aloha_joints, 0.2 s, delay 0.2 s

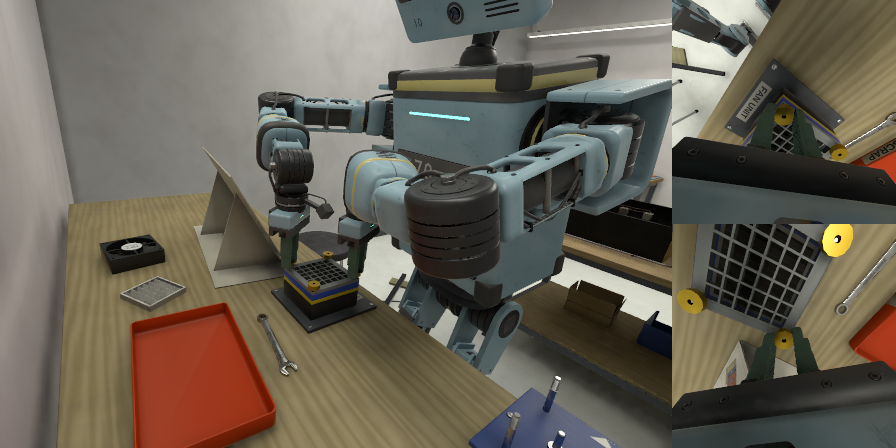R joints 101 29 -107 112 83 -74 -52, 380 -97 95, 0 0 -100, 69 72 0, 22. L joints 87 12 -96 121 -106 90 54, 261 -8 95, 0 0 -100, 83 56 0, 22. Torso joints 505. Base. Camera 621 542 432, -45 -82 -34, -89 46 8
[1.516, 0.205, -1.677, 2.107, -1.855, 1.562, 0.944, 0.20, 1.759, 0.507, -1.867, 1.963, 1.453, -1.294, -0.904, 0.20, 0.505, 0.000, 0.000, 0.000]

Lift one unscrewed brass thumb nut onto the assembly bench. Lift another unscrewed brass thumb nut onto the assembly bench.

[1.441, 0.212, -1.608, 2.108, -1.898, 1.639, 1.768, 0.15, 1.795, 0.496, -1.900, 1.969, 1.467, -1.272, -1.729, 0.15, 0.504, 0.000, 0.000, 0.000]
